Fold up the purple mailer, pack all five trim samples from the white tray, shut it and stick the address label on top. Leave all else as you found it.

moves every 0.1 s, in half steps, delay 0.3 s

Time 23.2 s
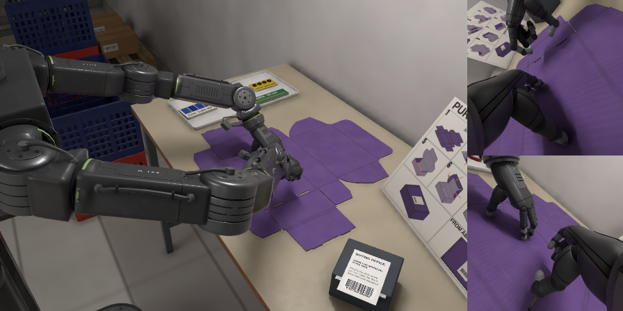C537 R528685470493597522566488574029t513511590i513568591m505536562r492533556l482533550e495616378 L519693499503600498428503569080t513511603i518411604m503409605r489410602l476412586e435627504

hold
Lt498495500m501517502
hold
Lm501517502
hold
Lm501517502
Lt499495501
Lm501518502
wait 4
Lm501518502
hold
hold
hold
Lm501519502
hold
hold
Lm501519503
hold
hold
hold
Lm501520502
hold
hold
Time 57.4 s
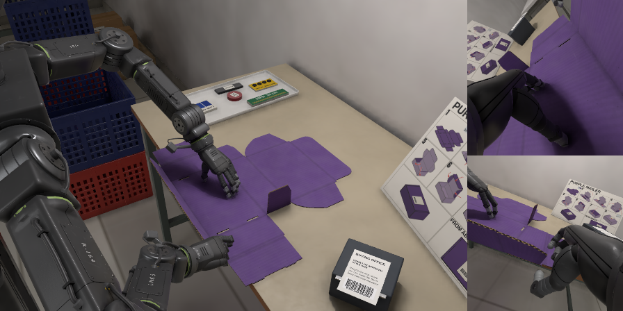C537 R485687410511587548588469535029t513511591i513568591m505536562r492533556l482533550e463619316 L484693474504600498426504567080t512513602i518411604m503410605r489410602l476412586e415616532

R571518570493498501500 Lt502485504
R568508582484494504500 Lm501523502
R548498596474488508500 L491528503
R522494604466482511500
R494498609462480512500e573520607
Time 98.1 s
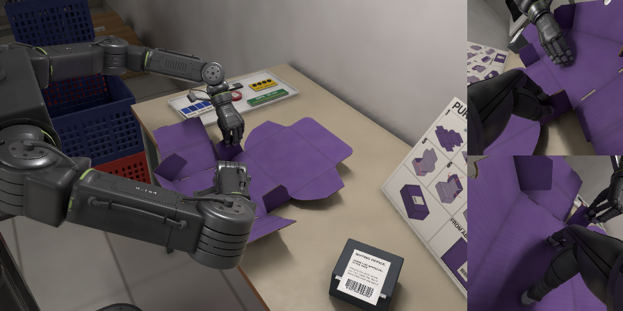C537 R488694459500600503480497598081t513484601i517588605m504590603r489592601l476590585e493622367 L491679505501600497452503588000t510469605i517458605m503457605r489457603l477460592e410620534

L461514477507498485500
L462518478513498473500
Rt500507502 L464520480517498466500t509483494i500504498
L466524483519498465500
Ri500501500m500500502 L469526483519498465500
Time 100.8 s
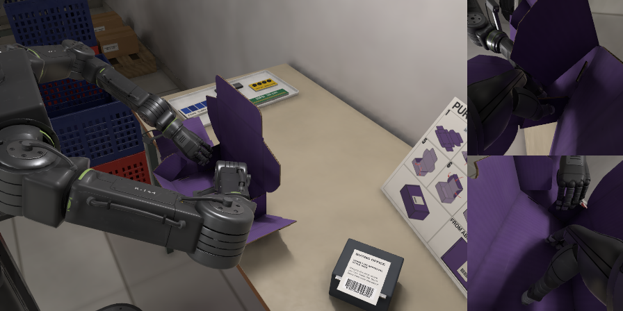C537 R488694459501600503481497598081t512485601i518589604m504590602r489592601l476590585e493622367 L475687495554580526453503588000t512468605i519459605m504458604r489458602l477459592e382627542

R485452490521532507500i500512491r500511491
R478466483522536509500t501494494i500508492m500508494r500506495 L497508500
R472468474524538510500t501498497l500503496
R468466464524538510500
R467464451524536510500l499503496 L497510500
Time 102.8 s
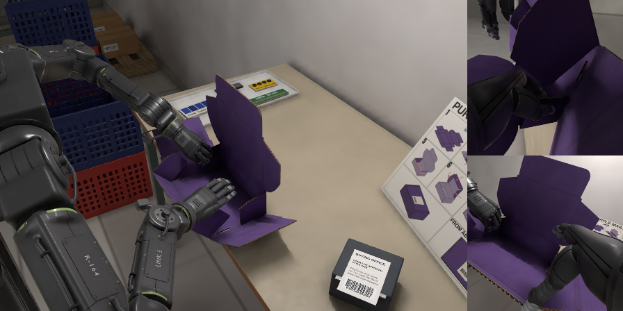C537 R480672433511580559573453550081t513469589i518610590m503611591r489611588l474604572e459636321 L475687495553580526453503588000t513469605i519459605m504458604r489458602l478459592e382627542

R500500500
hold
hold
hold
R499500501
hold
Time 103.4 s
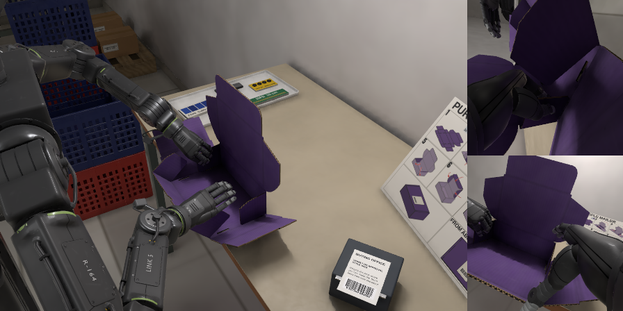C537 R480672433513578562576452543081t513469589i518610590m503611591r489611588l474604572e458638322 L475687495553580526453503588000t513469605i519459605m504458604r489458602l477459592e382627542

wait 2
R503520509499498501500
R510536516496498504500
R521534522491498511500
R529518522488500520500
R536506523485500525500t499500500
R538504525484500527500
R539508526484500527500
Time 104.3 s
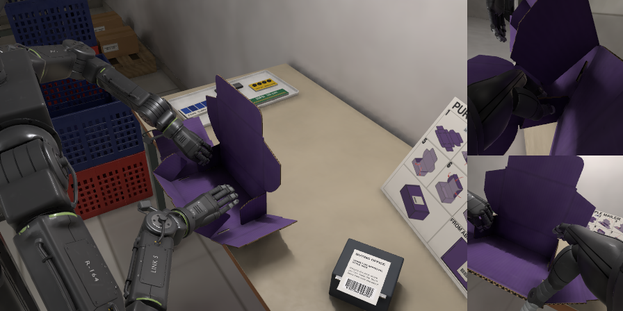C537 R482677436509580559578457546081t514469589i518610590m503611591r489611588l474604572e461640325 L475687495553580526453503588000t513469605i519459605m504458604r490459602l477459591e382627542

R538512525485502525500t497501501
R527512519490502515500t496501501
Rt494501501 Lt510467482i497513494m500504498l503502499
hold
Rt493501501
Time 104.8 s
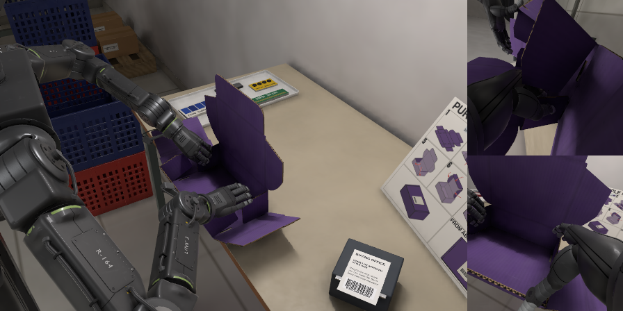C537 R489678440491587549585481550081t516468588i518610590m503611591r489611588l474604572e470637332 L475687495553580526452503588000t513469605i519459605m504458604r490459602l477459591e382627542

hold
R503508503503500497500t493502502 L499508499t510467482i497514493l501501499
R506510503501500499500
R508510506500498500500t493502501
R511510509500498500500 Li499514494m500506497r501505498
R513510510500498500500t492502501
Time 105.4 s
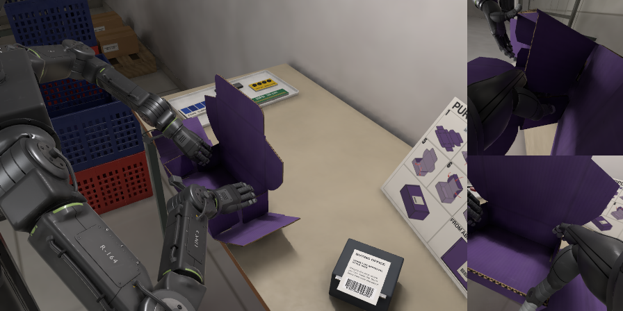C537 R490678441488587547585484550081t515468589i518610590m503611591r489611588l474604571e471637333 L475687495553580526453503588000t514468605i518458606m504458604r489458602l478458591e382627542

Rt491502501
R506510503
hold
Rt491502501 Li499515493l500501499
hold
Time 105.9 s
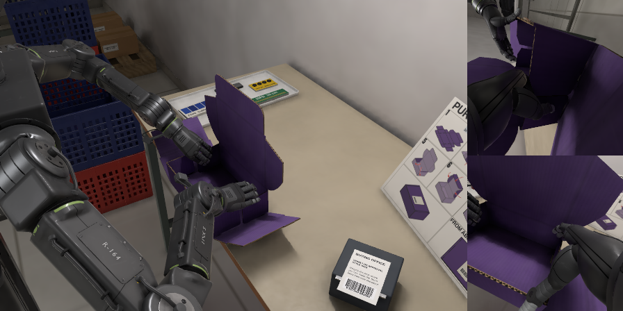C537 R492678442485588546585487552081t514469589i518610590m503611591r489611588l474604571e473636335 L475687495553581526453503588000t514467604i517457606m504457604r490458602l478458591e382627542

R500510500503500497500t490502501
R499514499500500500500 L499508499i500514494
R499520499497500503500
R499520499497500503500
Rt490502500 L497510500
hold
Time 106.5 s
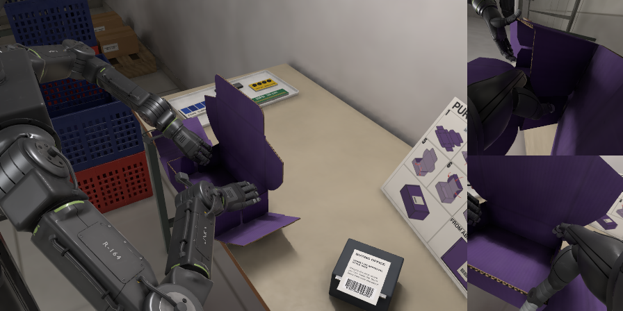C537 R491678442484588545585489552081t514469589i518610590m503611591r489611588l474605571e473636335 L475687495553581526453503588000t513466604i516456606m504457605r489458602l477458591e382627542

Rt489502500
Rr499498502
hold
R500522500501500499500r499497502
R500528500500500500500t488502501
R500532500500500503500r498496503 Lt509470483m500508496r501506497l500501500
R501532501500500503500
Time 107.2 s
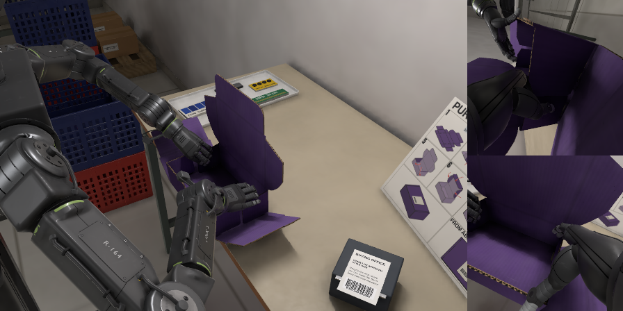C537 R491679442482588543585492552081t514468588i518610590m503611591r490613586l474605571e474636335 L474687495554580526453503588000t513466604i516456606m504457605r489458602l477458591e382627542

R503530503499500504500t486503501r497494505
R503530503497500506500t485503500r497492506
R504528504497500506500r500495504
R504528504497500506500t484503500 L503510503
R503526503499500504500t484503501m499499500r502499502
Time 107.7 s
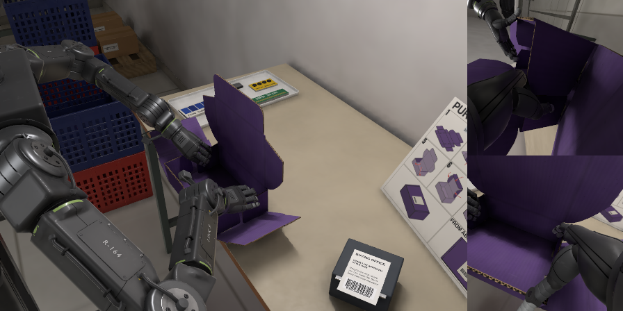C537 R491680441476589540585499552081t516468588i518610590m504611591r487610588l474605571e475635336 L474687495554580526453503588000t513466604i516456606m502457605r489458602l477458591e382627542

R503526503499500504500r502499501
R503526500t485503501m497498501
R503526500m496498502r503499500
Rt486503500
Rm495497503r504499500
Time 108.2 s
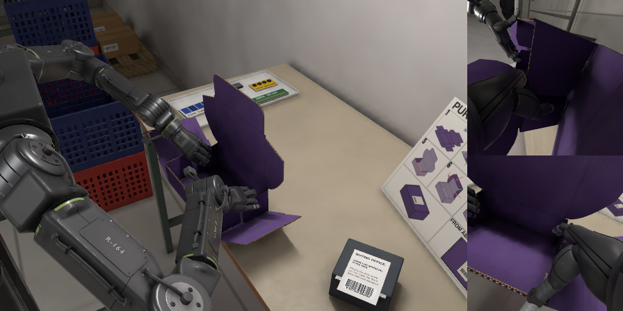C537 R491681441471588537585506552081t513469589i518610590m507612589r487610589l474605571e476635338 L474687495554580526453503588000t513466604i516456606m502457605r489458602l477458591e382627542

Rt486503500
Rm494496503r505500500 Lt508471484i501516493l500501500
Rm494495503
Rm493495503r505500500 L504512501
R504526501t486503501r506500499
R506526503m492495504
R507526504t487503501
R508526506m491494503
Rt487503500r507501499
Rm490495502r507502499
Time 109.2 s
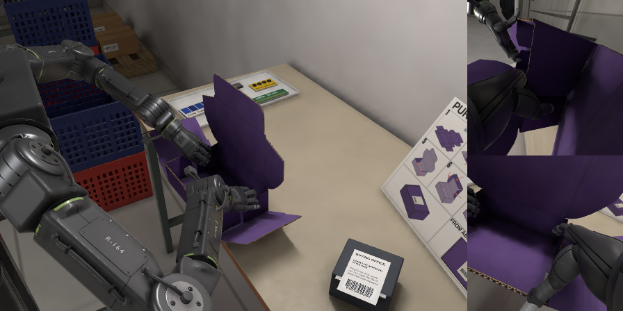C537 R491681441471589537585506552081t514469589i518610590m507612591r488610588l474605571e477635338 L474687495554580526453503588000t513466604i515456606m502457605r489459602l476458591e382627542

Rr508502499
Rt488503501m489498502
Rt489503501m489498501
Rr509501499 L503510503t505477490i501514495m501506497r501504498l500501500
Rt490503502m488498501r509501498 L503506503500500500500t502492498i501504499m501502499r500501499
L504502501t500501500i499500500m500499500r500499500l500499500
Rm487499500 L504500501i499498500r500499500l500498500
Rt490503501m486499500r510501499 L506492503t501501499i499497500m499498500r500498500
Rt490503501r510501499 L506456503499498501500t501501500i499497500m500497500r500497500l500497500
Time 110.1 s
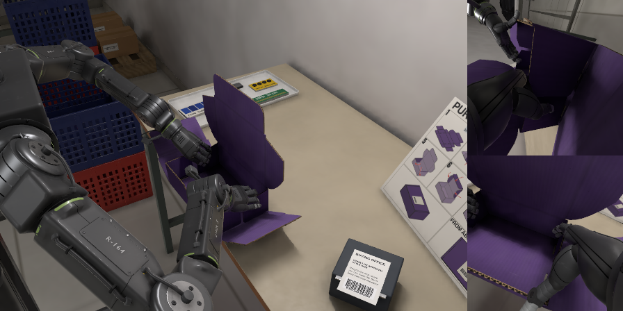C537 R491681442472589537585505552081t514468588i518610590m506609592r488611588l474605571e477635339 L474687495554580526453503588000t512467605i517455606m502457605r489458602l476459592e382627542

Rm486498501 L503422503494498503500t501504499i499492499m500494500r500493500l500492500
Rm485496501r511499500 L497416508483492508500t500511499i500485499m500489500r500487500l500486500
Rr511498500 L488432517471488514500t500515499i502483499m501486500r500484500l500483500
Rt491504502r512498501 L478444532463484519500t500518500i502483499m501482500r500482500l500482500
Rm485495502r512497501 L467446546460484519500t500518501i502483500m501485501r500482500l499481500
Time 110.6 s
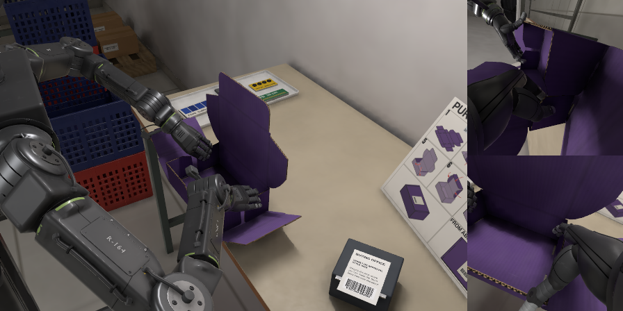C537 R492681442472589537585505552081t515468588i518610590m505612590r488613586l474605571e477635339 L474678495553581525452505588006t513471604i515452606m502452605r489453602l476453592e381622544

Rt490504503m484495502r513497501 L452448560459484521500t500515501i501486500m501484501r501486500l500486500
L442456573459484521500r500489500l501492499
Rr513496501 L435472582459484521500m500493500r500494500l502497499
Rt491504502 L429488588459484521500l501497499
Rt491504502m483495501r514496502 L425508589459482521500
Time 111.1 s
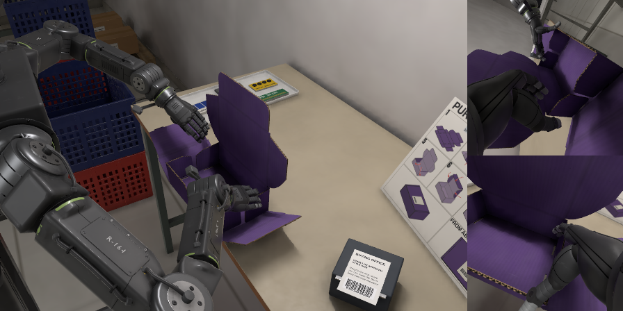C537 R492681442473589537585505552081t515468588i518610590m505611591r488613587l474605571e477635339 L466665503539592507441520578056t513495605i517426605m503428606r490428602l476425592e368611547

L421524588459482521500
Rt491504503r515495502 L417538586459484521500
Rm482495501 L418544579462484518500
L443534553473488512500
L473518526
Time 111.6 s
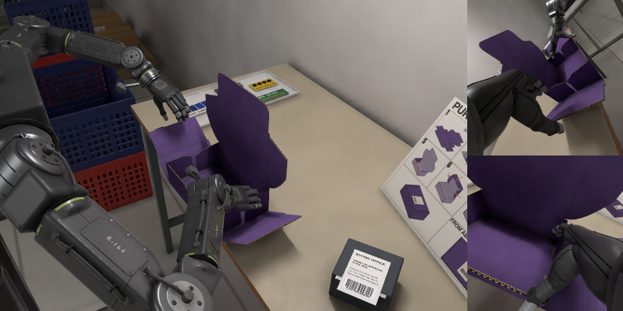C537 R492681442473589537585504552081t515468588i518610590m505611591r488612587l474605571e477635338 L449665521526595482428532561062t513498605i517424605m503424606r489423602l477422591e351609544

Rr516494502
Rt490504503m481495501 L503502503500500503500
Rr517494502
hold
Rt490504502m480496500r517493502 L504508499
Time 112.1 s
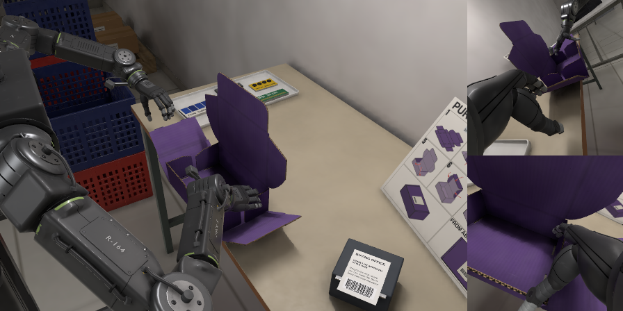C537 R492681442473589537585504552081t515468588i518610590m505610591r488612587l474605571e477635338 L439670529522593469422536551062t513498605i517424605m503424606r489423602l477422590e347608543

L510540493496502499500
Rr518493502 L519568485492502494500
Rm479496500 L535550461492504494500e537528506
L549506439497508494500e538512508
Rm479496499r519492502 L561456425504516493500
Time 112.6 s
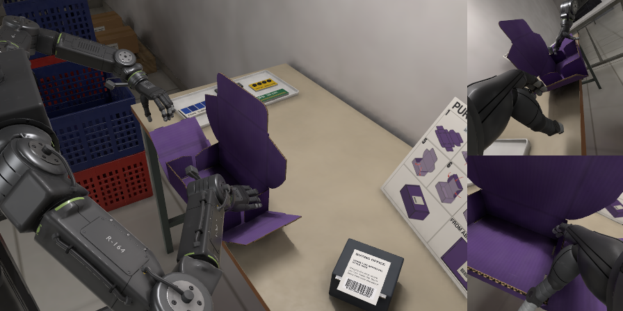C537 R492681442473589537585505552081t515468588i518610590m505610591r488612587l474605571e477635339 L439673528522592468422536551062t513498605i517424605m503424606r489423602l477422590e350611544

R500528500t490505503 L565430420507524490500
L569428416509530489500
L571438415509532486500
Rr520492502 L566464419510526485500
Rr520491502 L559490426512518483500m501500499
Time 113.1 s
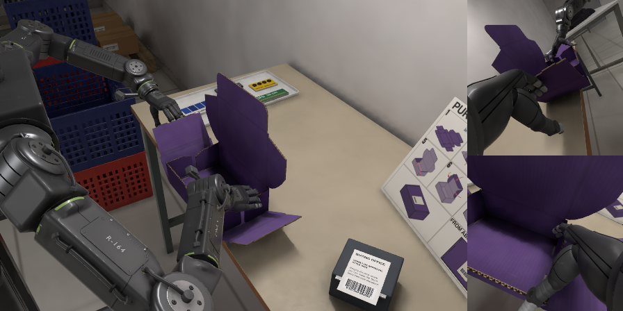C537 R492681442473589537585505552081t515468588i518610590m505610591r488612587l474605571e477635339 L450670515523591465431541559062t513498605i517424605m503424606r489423602l477422590e359612546

L549516436514510486500m501499499
Rm478497499r521491502 L540536444517504489500e548510498
L532552455520502492500m500499500e547508496
L527558465521502493500i501498500e544506496
Rr522490503 L519544479517502497500
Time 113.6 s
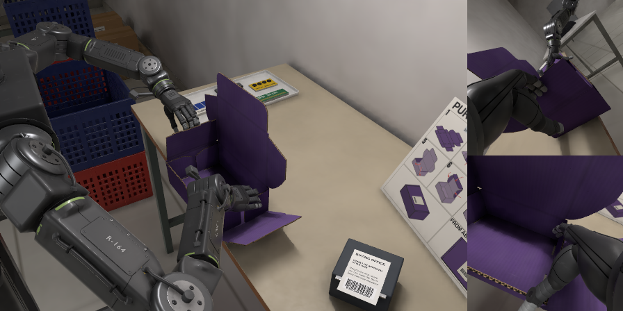C537 R492681442473589537585505552081t515468588i518610590m505610591r488612587l474605571e477635339 L462665498528591470446541573061t513498605i517425605m504424605r489423602l477422590e372615546

L510524490
Rt489505503
hold
Li501501500
L504506499t500499499i501503500m500503500r500502500l500503501
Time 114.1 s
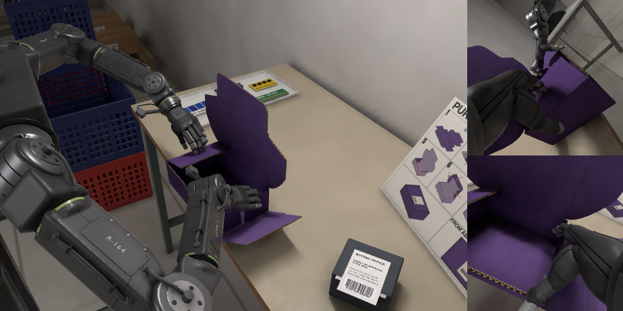C537 R492681442473589537585504552081t515468588i518610590m505610591r488612587l474605571e477635338 L466673493531593480448534578063t513498605i517423605m504423605r489423602l477422590e378616545

Rm478497498r522489503 L510510493506500500500t500493499i500508500m500509500r500508500l500508501
L513516487511500500500t500489499i500513500m500512500r500512500l500511501
L517520483517500500500t500487500i500513500m500512500r500512500l500512500
L519522485517498500500t500488500i500512500m500511500r500511500l500510500
Rm478498498 L517526489516498502500t500491500i500511500m500504500r500505500l500505500
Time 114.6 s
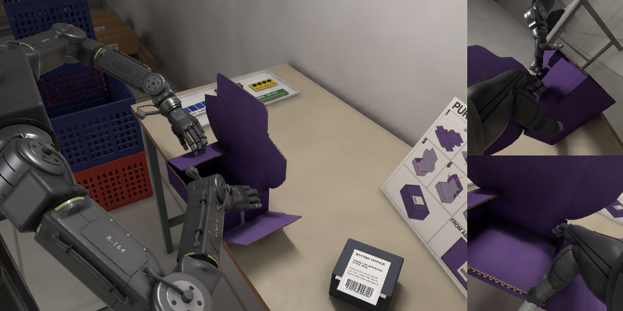C537 R492681442473589537585505552081t515468588i518610590m505610591r488612587l474605571e477635339 L467674492531593482448532579051t513493604i517427605m504431605r489430602l477429592e380615545

Rr521488503 L517530495514498503500t500498500i500505500m500504500r500505500l500504500
Rt489506502 L514534500514500503500t500503500m499500500r500502500
L514536503511500503500t501492499i500502500m500501500r500504500l500503500
L513538507510500504500i500501500
L511536509507500504500e524502493
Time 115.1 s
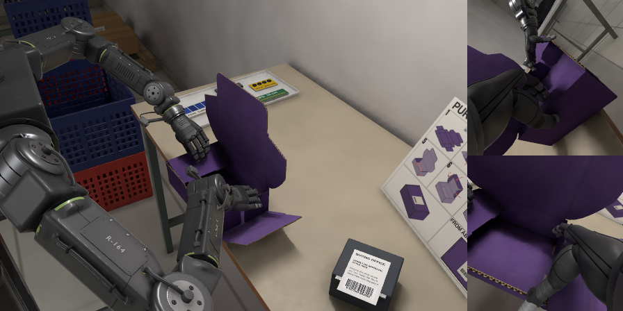C537 R492681442473589536585505552081t515468588i518610590m505610591r488612587l474605571e477635339 L470679490531595493447523581034t513486604i518439605m504440605r489441602l477439592e388612545

Rt490506503m478498498 L510532510506500506500
L510526510504500507500t500493499i500503499m500502500
Rt491506504r521487504 L510522513503500511500t500491498i500506499m500504499r500502499l500502500
Rt492506504 L508520511503500511500t500491498i500506499m500505499r500503499l500503500
L510518513501502513500t500490498i500505499r500503499
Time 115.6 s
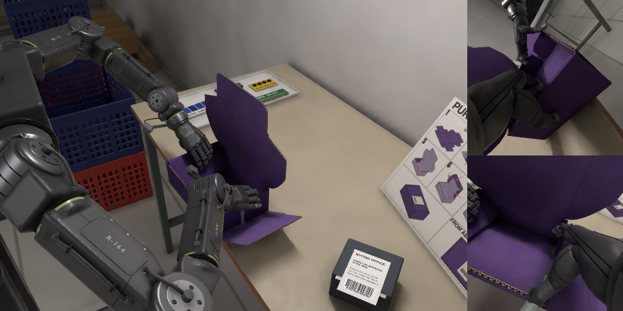C537 R492681442472589536585505552081t514468588i518610590m505610591r488612587l474605571e477635339 L471686492528596499446517583030t513482604i518439605m504440605r489443602l477441592e392612544

Rm478499498 L508516511501502513500t500491498i500505499m500504499
Rt491506504 L508516514501500516500t500490498i500505499m500504499r501503499l500502500
L508518514503500517500t500490498i499506499m500505499
Rr521486504 L507520516503500520500t500489498i499507499
L508522517503500520500i499508498m500506499
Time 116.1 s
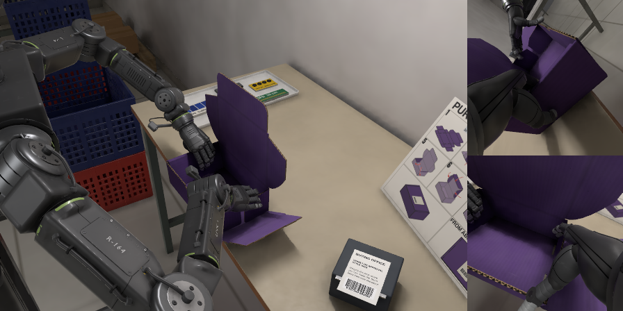C537 R492681442473589537585505553081t516468588i518610590m505611591r488612587l474605571e477635339 L472688494519598500446511584021t514477603i518443604m504443604r489444602l477444592e394613543

Lt500487496i500509498m500505499r500501500
Rm478497499r521485505 L504522516t500489497i500508498r500501500
Lt499492498i500507499m500504500r499500500
R501528501t489506504 L503520514501498504500t499494499i499506499
Rt488506504
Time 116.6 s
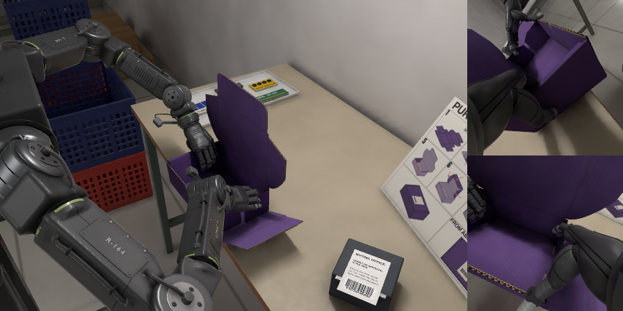C537 R492681442472589537585504553081t517468588i518610590m505612591r488612587l474605571e477635339 L472688494510600501446505584020t515475603i518442605m504442604r490442601l477445592e398613541

Rr521484506 Lt499495499r500501500
Rm478496499 Lt499496499i500506499
Rm478496498 L501518510t499493498i500508499
Rt486507503 Lt500483494i499513497m500509498r500502500
Lt501477491i499516496m500510498r500503500
Rt485507503r520483506 Lt501477490i499517495m500511497l500502500
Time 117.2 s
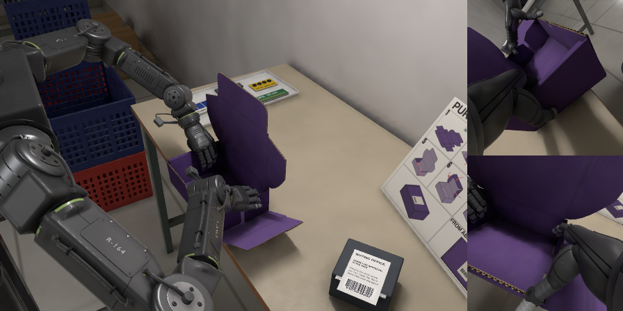C537 R492681442473589537585504553081t518468588i518610590m506611591r489612587l474605571e477636339 L473689495509600501446504584021t514475603i518441605m504441605r489441602l478444592e398613541

L500518508501498501500t502476490r501504499
L498516507507498490500t502476489i500518495
L498514507514496478500t502475489
Rt486507504 L496512507520496466500t502474488m500512497r500504499
Rt485507504 L494510503520496461500
Rm477497499r520482506 L494508500519498459500
L496506501518498463500
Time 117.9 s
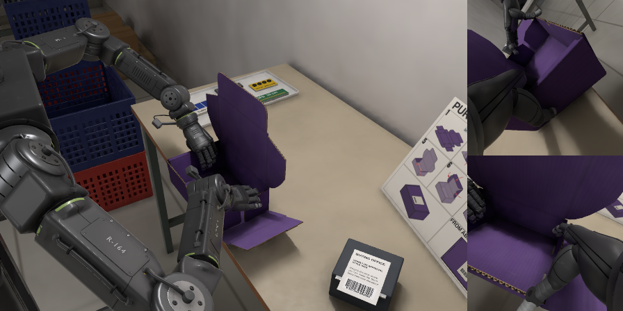C537 R492681442473589537585505552081t517468588i518610590m506610591r489612587l474605571e477636339 L473689496518598506445505584020t514473603i519441605m504441605r490441602l477444592e396610542

Rt485508504 L499504504513496473500
Rt484508504m477498499
hold
Rr519482506
hold
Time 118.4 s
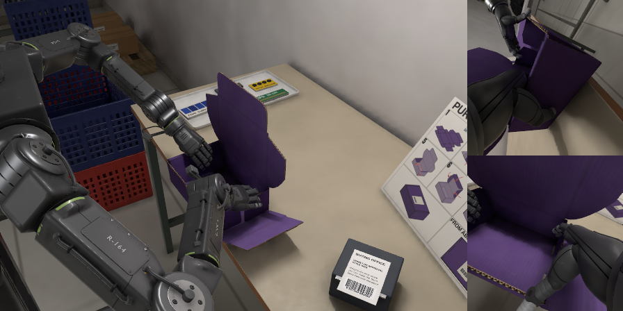C537 R492681442473589537585504552081t517468588i518610590m506610591r489612587l474605571e477636339 L472689495543589518446509584019t514473603i519441605m503441606r490443602l477445592e387619544

Rm477497498 L503502500500500500500
hold
Rt483508504r519481506
hold
L503500500500500500500t503474487i498518494r500502500l499501500
hold
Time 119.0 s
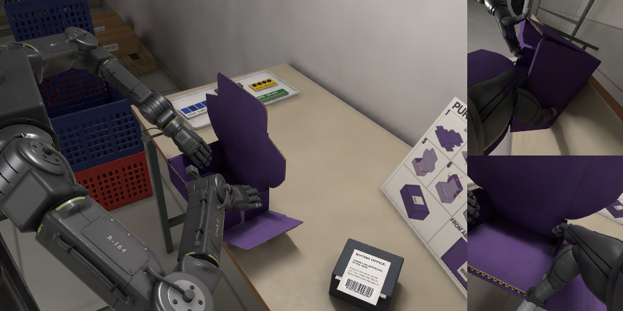C537 R492681442473589537585504552081t517468588i518610590m506610591r489611587l474605571e477636339 L472688495544588518446510584019t514473603i519442605m503442606r490443601l477446592e386619544

hold
L504502499
Rt483508503m477498497 Lt503476489i499515495m500509496r500503500l500499500
Rr519481507 L504504499498500510500t501488496i500507498m500504498r500501500l500499500
L506504503493500524500t500501500i500499500m500499500r500499500l500499500
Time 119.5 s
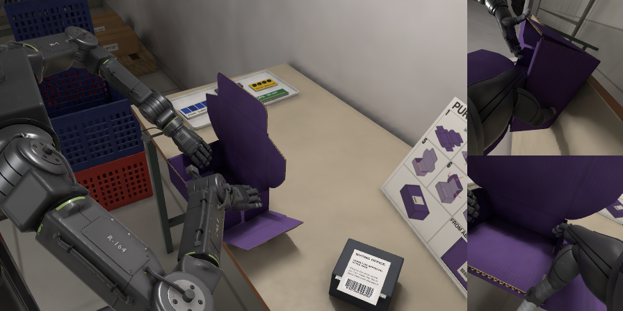C537 R492681442473589537585505552081t516468588i518610590m506610591r489611587l474605571e477636339 L472688495544588518446510584017t514472603i518443605m503443606r489444602l476446592e386619544

Rt483509504 L508504506487500535500i500498500m500498500r500498500e571420493
L510504510484500541500e567432488
Rt484509504m477499497 L511506509482500542500e544476488
L510510507480502542500e527518488
Rm477500497 L507512504483502534500t499501501i500501500m500503499l500500499
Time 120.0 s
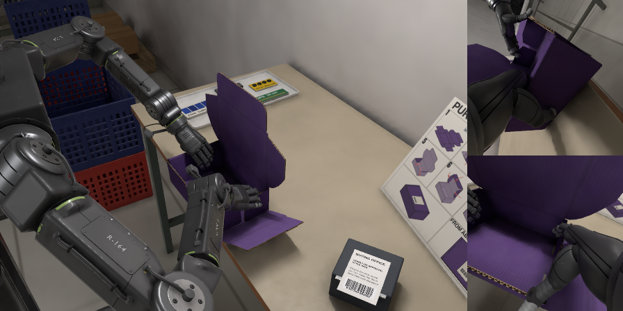C537 R492681443473589537585505552081t515468588i518610590m506610591r489611587l474605571e477636339 L472689496529595511446506584021t513474603i517440605m503441606r489442602l476445592e396608543

R499526496 L504510501t500495500i500503500m500504499
Lt500489497i500506499m500506498
Rt484509505 Lt501488497i500507499r500502500l500501500
Lt501490497i500506499
Rt485509505 Lt500493498i500504499m501504499
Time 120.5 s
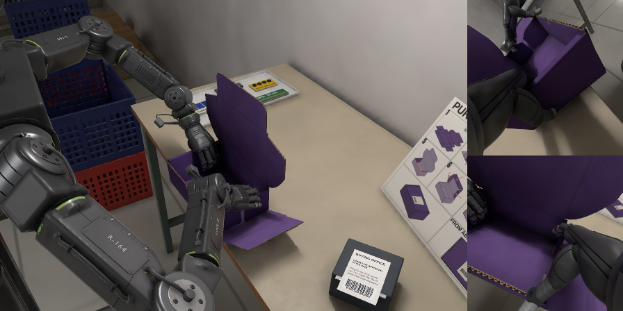C537 R492681443472589536585505552081t515468588i518610590m506610591r489611587l474605571e477635339 L473690496509600501446504584020t513473603i518441605m503441605r489441602l477444591e400611541

Rt486509504 Lt501484494i500509498m501507498r500503499
Lt503473488i499515496m501510497r501505499l500502500
Lt503471486i499516495m500511497
Rt485509505 Li499516495
Rr519480507 L499504501504498493500t503472486i500516495m500511497r500505499l500502500
R500526497 L497502500512498480500l500502500
Rt487509505 L496500499516496468500t504473486r500504499l500503500e486476508
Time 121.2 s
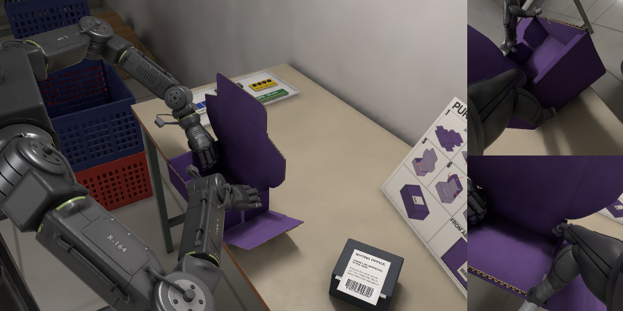C537 R492681442472589536585505552081t515468588i518610590m506611591r489611587l474605571e477635339 L473690496509600501446504584015t513471603i517443604m504443605r490443602l477445591e400611541

L497498494519498462500e474490511
L497496489519500459500t504476488i499511497m500507498r500502500
L497494489519500456500m500508497
L499494493515498463500t504475487r500502500
Rm477501496 L501494496t504473485m500505498r500502500l500502500
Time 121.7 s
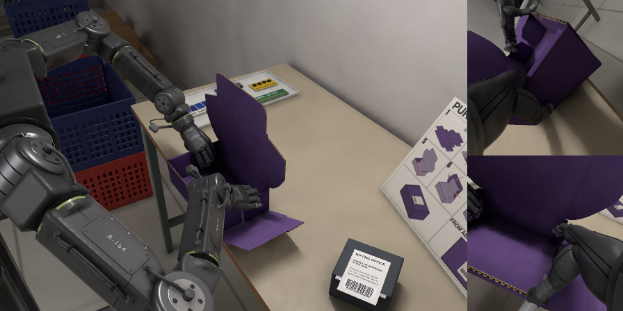C537 R492681442472589536585505552081t515469588i518610590m506610591r489611588l474605571e477635339 L472690497526596512445505583004t513466602i518449603m504448604r490447601l477447592e395609543

Lt503472484i500508496
Lr500502500
Rt488509505 Li500507497r500503499
Rm477502496
Rr519482506 L503502497t500477488i499505498m501503498
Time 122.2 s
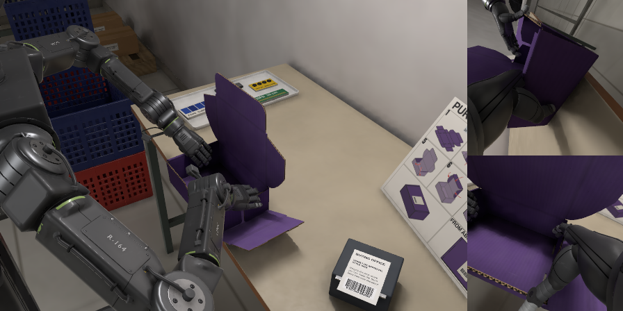C537 R492681442472589536585505553081t515469588i518610590m506610592r489611588l474605571e477635339 L472689497541589519445508583004t515468603i518451603m503450604r490449602l477448592e387618544

L504510499499500493500t500480490i499503499m501502499r500501500
Rt489508505m477502495 L504518499t499482492i499502499l501501500
L503524500t499483493i500501500m500501500
L504528499t499484494i501500500
L504530499504502496500t501484493i500503499l500501500
R500528497t489508504 L504528499506502497500t502485494i500502499
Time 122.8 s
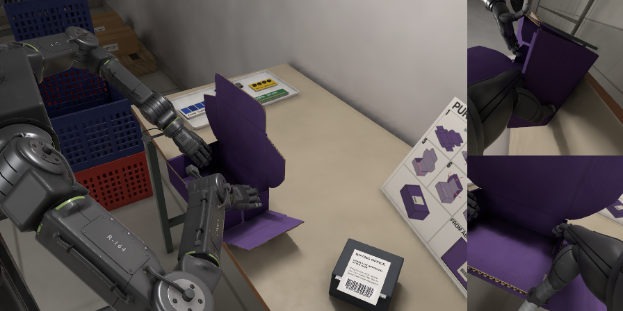C537 R492681442472589536585505553081t515469589i518610590m506611591r489611588l474605571e477635339 L472690496542589518445509583005t514469603i517451603m504450604r490449602l477448592e387619543

Rm477501495 L506526500510502499500t502485494
L507526499511502500500t502486495
L507526499513502502500
Rm477501496 L507526499511502500500
Rt490508505
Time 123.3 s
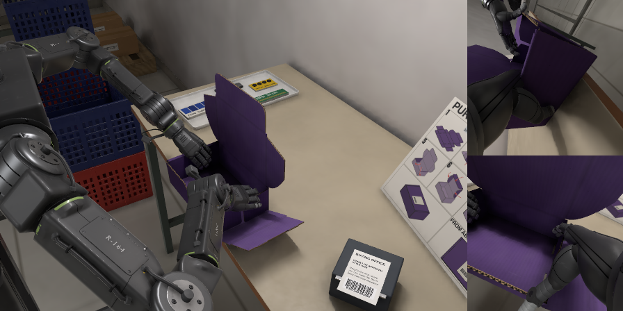C537 R492681442472589536585505553081t515469588i518610590m506611591r489611588l474605571e477635339 L472691496540589521445506583006t512469603i517451603m504450604r490449602l477449592e388619543

Li500501500
L507524502
Lt503486495
hold
Rm477500496 L507516502506502497500
L507508502511502500500
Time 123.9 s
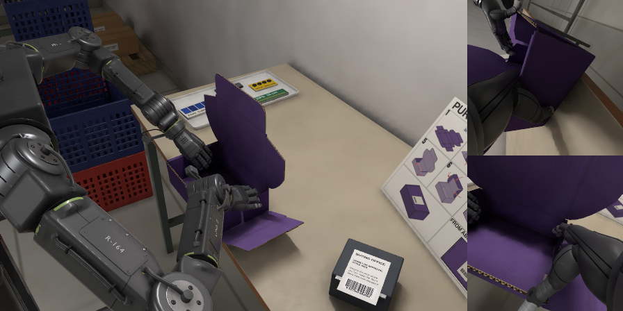C537 R492681442473589537585505553081t515469588i518610590m506611591r489611588l474605571e477635339 L472691496538589524445502583006t511469603i517451603m504450604r490450601l477449592e390619543

L507506502511502500500
L507506502510500499500
Rm477501496r519483506 Lt502488495r500501500
Lt502486495i500505499m500503499l500501500
hold
Rr520483506 Lt501487495
